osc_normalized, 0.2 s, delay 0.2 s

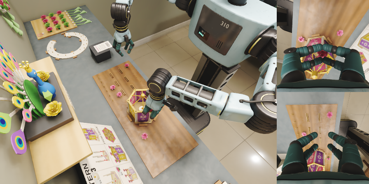R 423 -287 210, 0 0 -100, -100 1 0, 25, tips 19 -20 131, 19 21 131, -19 21 131, -19 -21 131. L 478 90 160, 0 0 -100, 94 34 0, 0, tips 19 6 109, 19 -7 109, -19 -7 108, -19 6 109. Base. Camera 709 322 789, -30 -47 -83, -85 53 0

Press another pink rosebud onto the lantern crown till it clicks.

[0.000, 0.000, 0.000, 0.000, 0.000, 0.000, 0.54, 0.000, 0.000, 0.000, 0.000, 0.000, 0.000, 0.000, 0.000, 0.000, 0.000, 0.000, 0.000, 0.088, 0.072, 0.032, 0.000, 0.000, 0.000, 0.54, 0.000, 0.093, 0.015, 0.000, -0.093, 0.016, 0.000, -0.094, 0.019, 0.000, 0.097, 0.015, 0.000, 0.000, 0.000]
